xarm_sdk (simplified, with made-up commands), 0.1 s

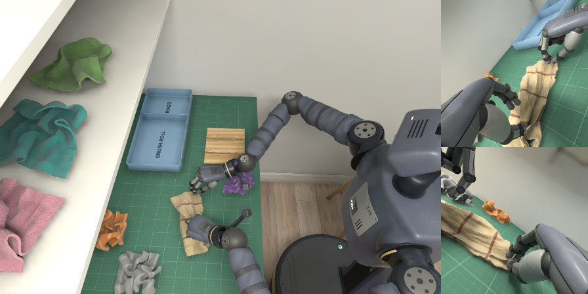R 630 -170 801, 55 21 -81, 79 19 58, 0, tips 16 42 123, 23 55 125, 6 55 124, -10 42 58, -22 41 52. L 602 7 839, 20 -13 -97, -80 55 -24, 30, tips 15 -24 125, 24 -69 125, 7 -69 125, -10 -41 67, -22 -39 59. Base. Camera 513 447 1840, 3 -63 -78, -100 -4 0
right.set_servo_cartesian([630.0, -169.8, 801.0, 144.2, -3.5, 106.3])
right.set_gripper_position(0)
right.move_thumb(15.8, 42.0, 122.7)
right.move_index(23.3, 55.2, 125.1)
right.move_middle(6.4, 54.6, 124.3)
right.move_ring(-10.0, 42.0, 57.7)
right.move_little(-21.6, 41.3, 52.4)
left.set_servo_cartesian([601.7, 7.1, 838.9, -166.2, 0.1, -124.2])
left.set_gripper_position(263)
left.move_thumb(14.9, -24.4, 124.7)
left.move_index(23.5, -69.1, 125.3)
left.move_middle(6.7, -69.1, 125.4)
left.move_ring(-10.2, -40.6, 66.6)
left.move_little(-21.7, -38.7, 59.5)
base.move(0.0, 0.0, 0.0)

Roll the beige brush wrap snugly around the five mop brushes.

right.set_gripper_position(2)
right.move_thumb(15.4, 43.4, 122.5)
right.move_index(23.1, 53.9, 124.6)
right.move_middle(6.3, 53.8, 124.0)
right.move_ring(-10.5, 41.5, 58.2)
right.move_little(-21.2, 40.7, 52.4)
left.set_servo_cartesian([599.7, 8.1, 836.7, -166.6, -0.2, -122.2])
left.set_gripper_position(254)
left.move_thumb(14.9, -25.4, 124.7)
left.move_index(23.5, -68.3, 125.3)
left.move_middle(6.6, -68.3, 125.3)
left.move_little(-21.5, -38.6, 59.6)
